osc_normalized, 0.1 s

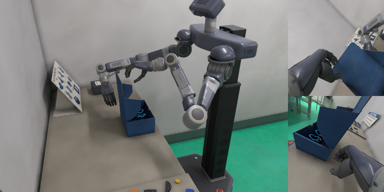R 572 -195 76, -21 10 -97, 5 99 10, 31, tips 15 23 125, 21 70 125, 4 70 125, -12 70 122, -27 72 109. L 494 34 330, 56 -18 -81, -65 51 -57, 32, tips 14 -23 125, 21 -70 125, 4 -71 125, -13 -70 121, -27 -73 109. Base. Camera 747 1167 816, -24 -86 -46, -96 28 -2

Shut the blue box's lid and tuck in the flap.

[-0.001, 0.127, 0.000, 0.000, 0.000, 0.000, 0.35, 0.000, 0.000, 0.000, 0.000, 0.000, 0.000, 0.000, 0.000, 0.000, 0.000, 0.000, 0.000, 0.000, 0.000, 0.000, 0.038, -0.077, 0.012, -0.028, 0.025, 0.110, 0.34, 0.000, 0.000, 0.000, 0.000, 0.000, 0.000, 0.000, 0.000, 0.000, 0.000, 0.000, 0.000, 0.000, 0.000, 0.000, 0.000, 0.000, 0.000]
